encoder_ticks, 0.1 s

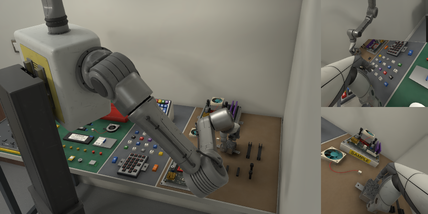R joints 14 42 -41 104 18 -53 38, 587 -260 35, 2 1 -100, 97 25 2, 35, tips 13 14 134, 16 84 135, 7 47 80, -11 43 71. L joints 27 72 -65 139 58 -42 -11, 378 192 133, 0 0 -100, -14 99 0, 104, tips 9 10 133, 25 -112 135, 7 -113 135, -11 -113 131. Torso joints 907. Base. Camera -307 -903 880, 54 67 -51, 75 -66 -7
2209,2526,1579,3235,2252,1440,2479,35,13,14,134,16,84,135,7,47,80,-11,43,71,2355,2866,1312,3634,2705,1573,1919,104,9,10,133,25,-112,135,7,-113,135,-11,-113,131,907,0,0,2048

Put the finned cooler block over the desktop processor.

2209,2527,1579,3235,2252,1440,2479,19,13,23,133,18,73,134,7,47,78,-11,43,70,2355,2866,1312,3634,2704,1573,1919,104,9,10,133,25,-112,135,7,-113,135,-11,-113,131,907,0,0,2048
